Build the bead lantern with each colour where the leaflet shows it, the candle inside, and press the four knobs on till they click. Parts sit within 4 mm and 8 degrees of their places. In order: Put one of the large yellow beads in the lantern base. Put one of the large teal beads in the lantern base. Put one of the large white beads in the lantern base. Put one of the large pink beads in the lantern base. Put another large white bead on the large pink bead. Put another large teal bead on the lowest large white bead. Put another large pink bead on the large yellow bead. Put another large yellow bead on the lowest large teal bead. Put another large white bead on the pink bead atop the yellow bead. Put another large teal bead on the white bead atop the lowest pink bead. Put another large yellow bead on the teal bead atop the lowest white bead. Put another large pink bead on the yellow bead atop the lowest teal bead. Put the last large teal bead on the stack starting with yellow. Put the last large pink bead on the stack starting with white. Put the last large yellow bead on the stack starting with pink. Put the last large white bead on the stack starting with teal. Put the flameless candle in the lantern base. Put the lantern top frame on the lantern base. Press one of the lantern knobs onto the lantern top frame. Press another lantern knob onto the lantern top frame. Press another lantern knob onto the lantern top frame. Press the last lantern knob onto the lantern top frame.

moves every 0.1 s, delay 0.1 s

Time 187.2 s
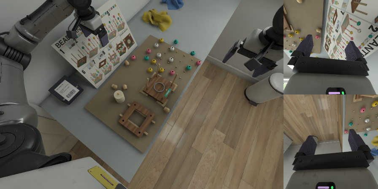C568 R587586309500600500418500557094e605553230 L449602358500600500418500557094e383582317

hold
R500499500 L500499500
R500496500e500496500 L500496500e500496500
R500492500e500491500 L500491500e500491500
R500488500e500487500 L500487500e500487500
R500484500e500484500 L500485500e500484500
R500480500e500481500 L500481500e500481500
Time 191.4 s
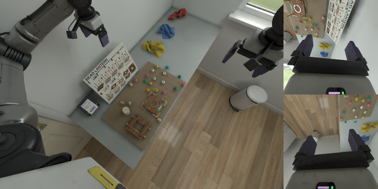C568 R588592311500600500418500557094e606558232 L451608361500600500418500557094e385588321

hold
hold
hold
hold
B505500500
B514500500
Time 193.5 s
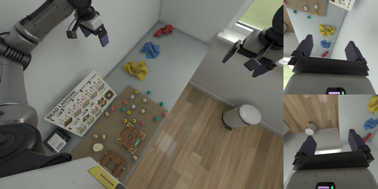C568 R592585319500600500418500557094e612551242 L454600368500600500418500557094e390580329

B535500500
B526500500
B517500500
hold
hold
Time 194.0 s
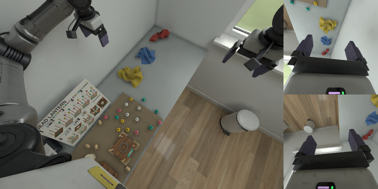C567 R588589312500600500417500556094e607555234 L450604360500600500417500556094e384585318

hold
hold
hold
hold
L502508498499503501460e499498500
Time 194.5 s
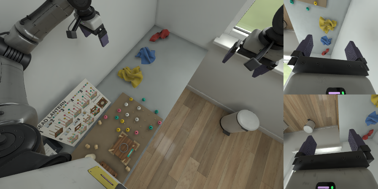C568 R588589311500600500417500556094e607555233 L449604359500600500417500556094e384584317

L504519495497507502460e499497500
L507534492495513504460
L511547490494517505500
L512555487494520506460
L512557487494521507467
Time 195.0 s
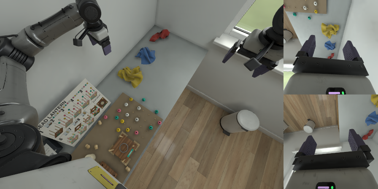C568 R588589311500600500417500556094e607555233 L453622355493599493431500573072e387590318

L512557487494522509500
L513558487495522509500
L512558488496521509500
L512557489497521509500
L512557489498522509500
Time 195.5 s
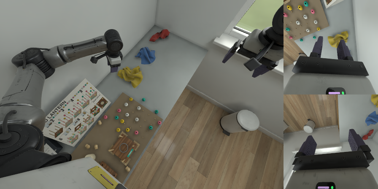C568 R587589311500600500417500556094e607555233 L459650349475596490462500593043e397601319

L512557489498522510500
L512558489499522510500
L513557489500521510500e532523497
L513557490501521510500
L514556491502522509500
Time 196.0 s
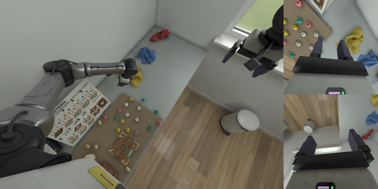C568 R587589311500600500417500556094e607555233 L466685342453588503507500600043e417618318

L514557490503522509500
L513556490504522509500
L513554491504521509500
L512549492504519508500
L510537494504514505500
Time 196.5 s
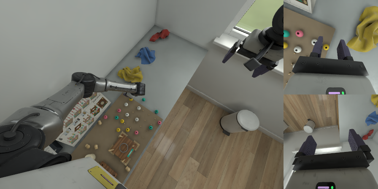C568 R587589311500600500417500556094e607555233 L473713338444579526543500590043e433630311

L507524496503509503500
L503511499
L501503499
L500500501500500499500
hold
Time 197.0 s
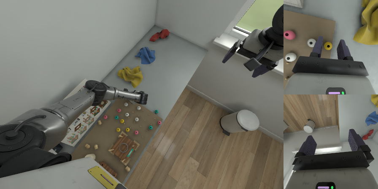C568 R587589311500600500417500556094e607555233 L476725336444574538556500583043e443636305

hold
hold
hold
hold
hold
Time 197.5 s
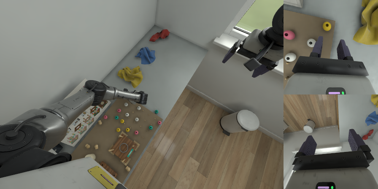C568 R588589311500600500417500556094e607555233 L476725336445574538556500583043e442636305

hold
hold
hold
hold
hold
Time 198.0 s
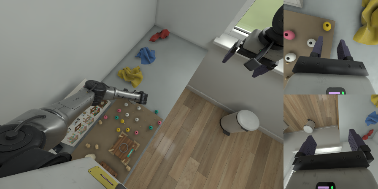C568 R588589311500600500417500556094e607555233 L476725336445575538556500583043e442636305

hold
L498500500
L492500503
L484500507
L473500512
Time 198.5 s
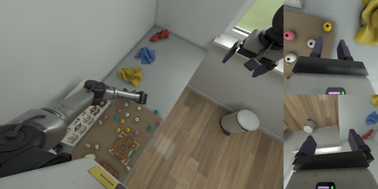C568 R588589311500600500417500556094e607555233 L475725336445575538556500583043e441636305

L466501514
L469501513
L479502509
L491509504
L497516501
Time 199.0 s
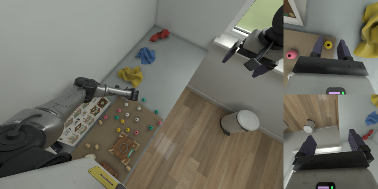C568 R588589311500600500417500556094e607555233 L460725342445575538556500583043e431633308

L500520499
L500518499500500500479
L500513499
L501508500
L501504501
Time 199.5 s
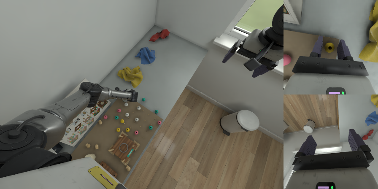C568 R587589311500600500417500556094e607555233 L460735342445574537556500583035e437638303

L500501500
hold
hold
L500500500500500500491
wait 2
L500491500
L500481498
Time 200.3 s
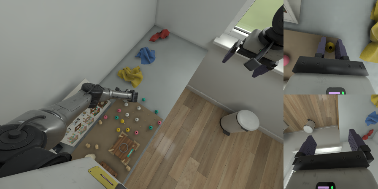C568 R587589311500600500417500556094e607555233 L460735343445574538556500583028e437638303

L502470491500498500500
L505465480500496500500
L509468464500493500500
L511475451500489501500e492499500
L513480443500488501500
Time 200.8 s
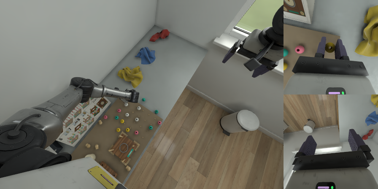C568 R587589311500600500417500556094e607555233 L462720334443575535552499586028e426633308

L514481441500488501500
L515481439499487501500
L515482439499487500500
L515482440500487500500e511511489
L515482439500487501500e520503498
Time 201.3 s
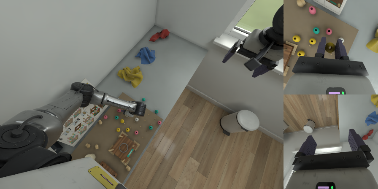C568 R587589311500600500417500556094e607555233 L470708299437575519529500596028e428639301

L517481440500487500500e527499503
L516481440499487500500e530498504
L515481439499487501500e533498503
L515482440499487501500e537497500
L515486442499488500500e538497497
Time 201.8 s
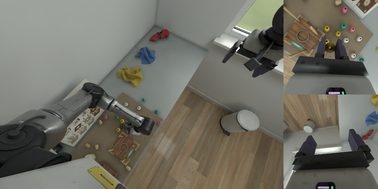C568 R587589311500600500417500556094e607555233 L479698266434575504506499600028e444638303

L514492447499489500500e537498494
L510498459500491501500e531499494
L507502474500494500500e522498495
L504503487e511499498
hold
